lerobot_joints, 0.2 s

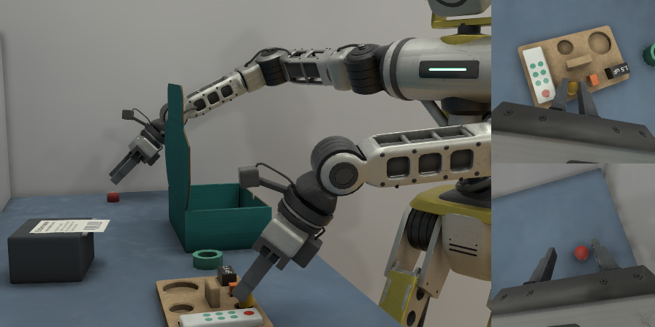R joints 62 96 -90 74 -84 20 7, 395 -718 66, 62 -33 -71, -47 -88 0, 62. L joints 73 15 -82 56 -92 51 -23, 623 6 41, 30 -49 -82, -85 -52 0, 18. Torso joints 376. Base. Camera 1134 563 329, -67 -73 -16, -74 68 0
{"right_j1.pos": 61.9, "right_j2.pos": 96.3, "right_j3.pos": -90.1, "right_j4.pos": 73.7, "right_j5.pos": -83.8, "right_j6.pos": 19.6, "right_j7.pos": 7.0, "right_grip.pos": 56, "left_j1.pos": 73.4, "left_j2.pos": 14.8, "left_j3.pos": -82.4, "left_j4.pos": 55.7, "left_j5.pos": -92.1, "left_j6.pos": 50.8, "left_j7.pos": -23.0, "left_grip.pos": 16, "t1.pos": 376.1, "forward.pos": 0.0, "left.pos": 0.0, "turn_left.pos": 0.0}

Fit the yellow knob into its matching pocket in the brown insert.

{"right_j1.pos": 61.9, "right_j2.pos": 96.4, "right_j3.pos": -90.1, "right_j4.pos": 73.8, "right_j5.pos": -83.9, "right_j6.pos": 19.6, "right_j7.pos": 7.1, "right_grip.pos": 56, "left_j1.pos": 72.8, "left_j2.pos": 14.2, "left_j3.pos": -81.9, "left_j4.pos": 54.6, "left_j5.pos": -91.8, "left_j6.pos": 49.6, "left_j7.pos": -24.0, "left_grip.pos": 0, "t1.pos": 376.0, "forward.pos": 0.1, "left.pos": -0.1, "turn_left.pos": 0.0}
